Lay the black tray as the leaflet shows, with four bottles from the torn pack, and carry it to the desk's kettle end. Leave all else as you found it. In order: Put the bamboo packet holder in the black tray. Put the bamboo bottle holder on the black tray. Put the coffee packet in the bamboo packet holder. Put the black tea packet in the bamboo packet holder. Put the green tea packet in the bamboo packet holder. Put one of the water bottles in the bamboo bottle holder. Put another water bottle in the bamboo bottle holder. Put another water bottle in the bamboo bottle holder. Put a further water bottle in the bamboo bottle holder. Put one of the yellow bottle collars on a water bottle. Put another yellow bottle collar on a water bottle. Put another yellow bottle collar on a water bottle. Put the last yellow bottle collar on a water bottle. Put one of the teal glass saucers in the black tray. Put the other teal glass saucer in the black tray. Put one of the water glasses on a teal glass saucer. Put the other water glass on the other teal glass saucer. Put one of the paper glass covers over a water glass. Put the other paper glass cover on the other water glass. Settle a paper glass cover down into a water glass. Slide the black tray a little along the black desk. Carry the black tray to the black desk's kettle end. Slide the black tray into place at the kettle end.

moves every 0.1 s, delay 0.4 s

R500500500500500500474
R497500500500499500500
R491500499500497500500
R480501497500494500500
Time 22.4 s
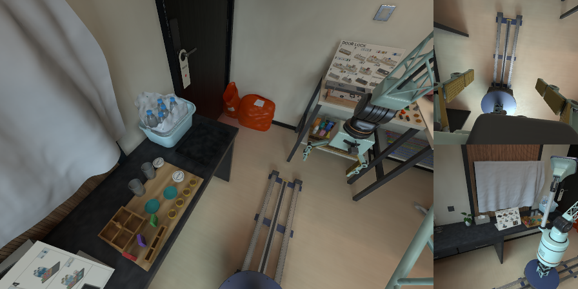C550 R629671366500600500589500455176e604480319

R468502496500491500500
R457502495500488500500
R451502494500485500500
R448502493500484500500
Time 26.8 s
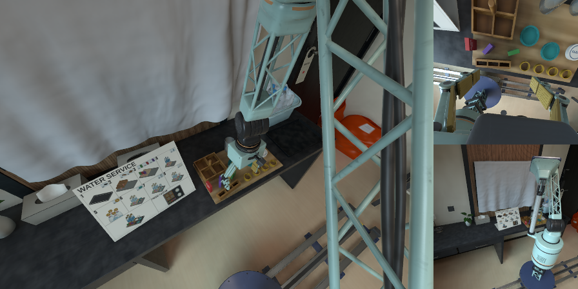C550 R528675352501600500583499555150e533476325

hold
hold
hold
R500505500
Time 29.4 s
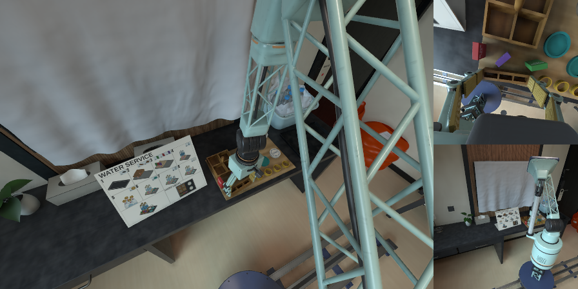C550 R529694352500600500584500554135e531492341

R536482520500502500500
R545493525500502500500
R550501528500502500500
R551501528500503499500
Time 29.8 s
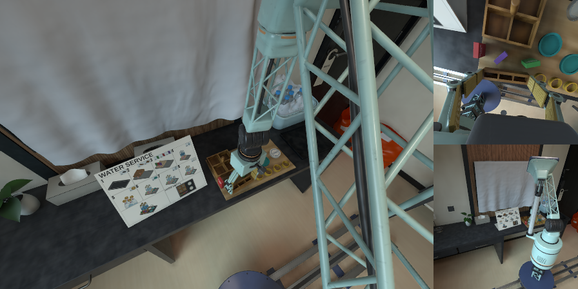C550 R534686355500600500584500554135e536485335

R551501528
R551502528501502498500
R551501527501503499500
R551502528501503498500
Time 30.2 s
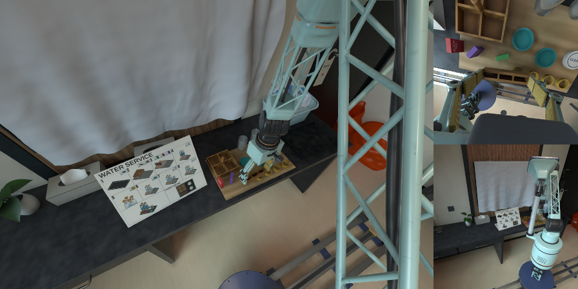C550 R553684366499600499586501551135e554486337

R551501528501502498500
R550501528501502498500
R551501528501502498500
R551502528501503498500
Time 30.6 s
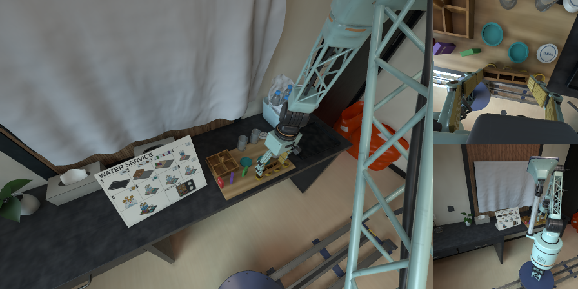C550 R574685377498600499588502548135e570489339

R551501528
R551501528501502498500
R550502528501503498500
R550502528
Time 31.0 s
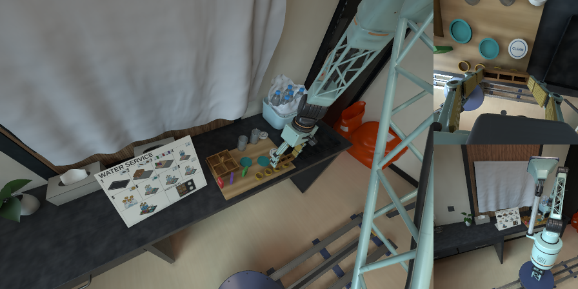C550 R595685389498600499589502545135e584494341

R550502528502502498500
R550501528502503498500
R547501526
R542503524501502498500
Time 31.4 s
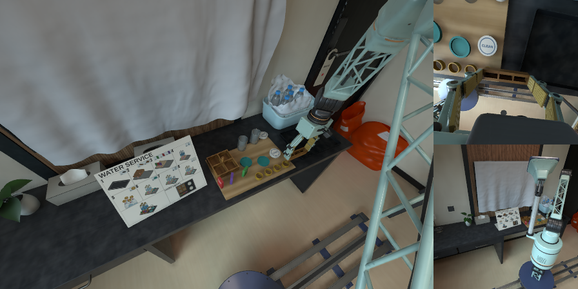C550 R616685401498600498590502543135e596501343

R528507515
R513511508
R503509502
R501504501
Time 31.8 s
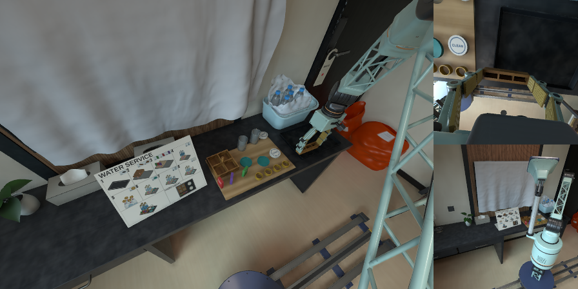C550 R635686412498600499592503540135e607510345

hold
hold
R499501500501500499500
hold
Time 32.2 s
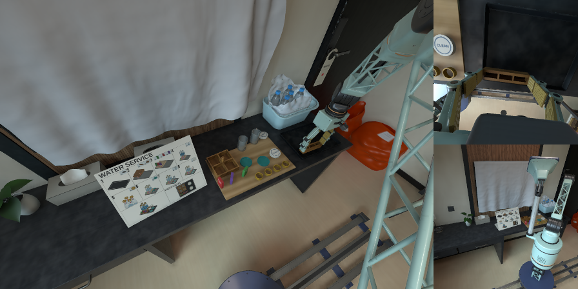C550 R639689414499600499592501539135e609513346

hold
R501503500
R501508500
R501513501500501500500
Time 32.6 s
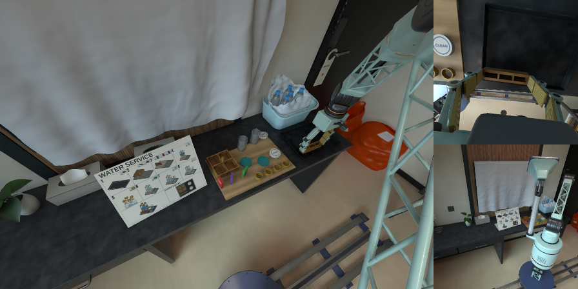C550 R639689414500600500592500539135e609512346

R501514501
R500511500
R500508499500500500508
hold
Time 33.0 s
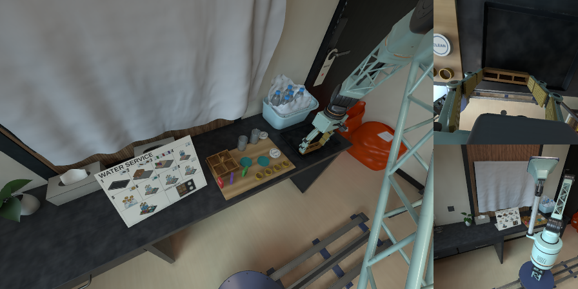C550 R639692414500600500592500539135e609514347

hold
hold
hold
hold
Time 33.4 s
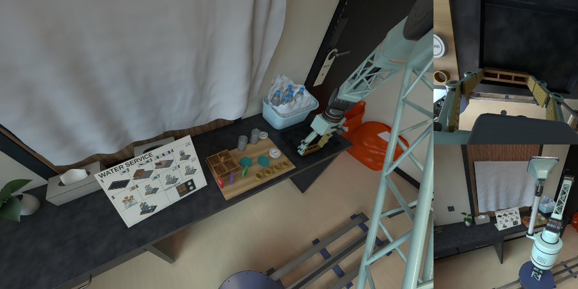C550 R639696414500600500592500538143e610517349

R499494500
R497488500500500500460
R485482497500500500460
R471482494500500500460
R456485491500500500460
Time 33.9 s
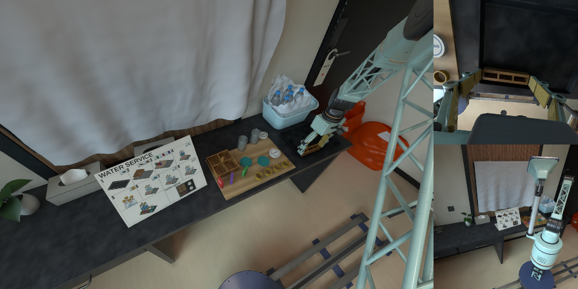C550 R639695414500600500592500538143e610516348

R450489490499500500460
R446492490499500501460
R446492490499500501460
R446492489499500501460
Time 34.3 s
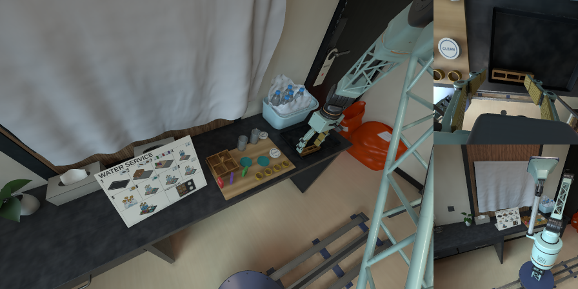C550 R628688412501600501592499538104e602508346

R446492489499500501468
R446492489
R446492490
R446493489
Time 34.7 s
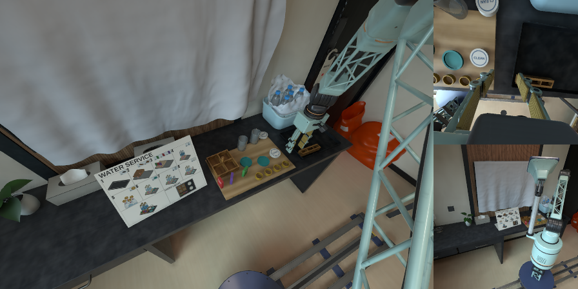C550 R606684407501600501592498538058e588500345

R446492489
R446492489499499502500
R446492490
R446492489
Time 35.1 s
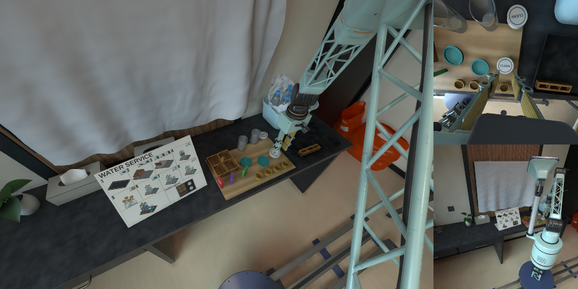C550 R583681402502600501592498538040e572494343

R446492489
R447492489
R447492490
R446493490
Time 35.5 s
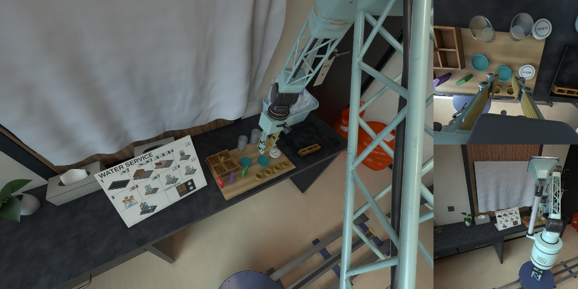C550 R561677398501600501592498539040e557489340

R446493490
R446492489
R447492490
R450493490
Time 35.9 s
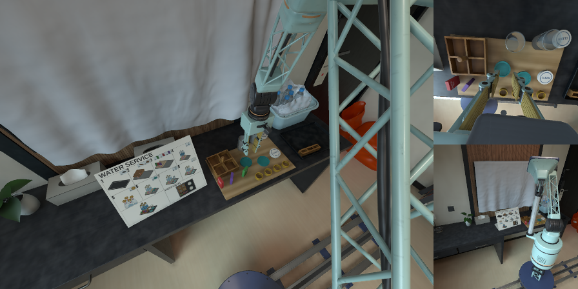C550 R538674393501600501592499539040e542486336

R456495491
R471502494
R485507498
R496508500
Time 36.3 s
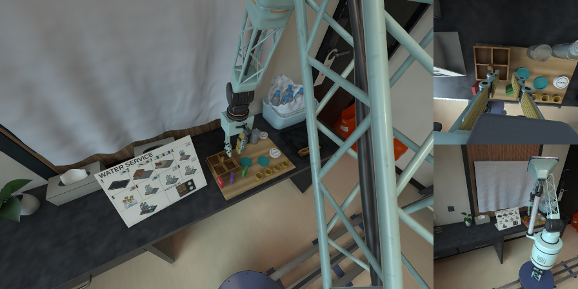C550 R516671388501600501592498539040e528483332

hold
hold
R500500501
hold
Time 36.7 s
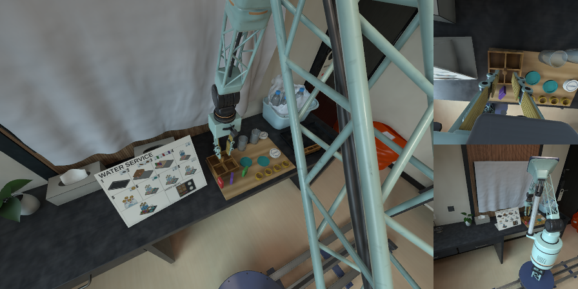C550 R508672387501600500592499539040e522484331

hold
R500506500
R500513500
R499523500
